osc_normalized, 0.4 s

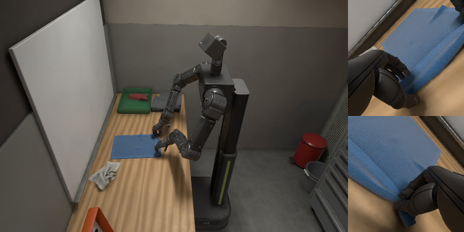R 416 -150 24, -8 3 -100, 98 19 -7, 2, tips 15 29 105, 18 42 106, 1 44 107, -11 38 103, -23 40 91. L 377 23 41, 10 -4 -99, -99 5 -10, 39, tips 13 -13 104, 18 -65 106, 3 -65 105, -10 -66 102, -23 -68 92. Base. Camera 310 1260 1254, -1 -81 -59, -100 0 2

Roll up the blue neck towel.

[0.000, 0.000, 0.000, 0.000, 0.000, 0.000, 1.00, 0.000, 0.000, 0.000, 0.000, 0.000, 0.000, 0.000, 0.000, 0.000, 0.000, 0.000, 0.000, 0.000, 0.000, 0.000, 0.001, 0.000, -0.039, 0.000, 0.000, 0.000, 0.02, 0.000, 0.000, 0.000, 0.000, 0.000, 0.000, 0.000, 0.000, 0.000, 0.000, 0.000, 0.000, 0.000, 0.000, 0.000, 0.000, 0.000, 0.000]
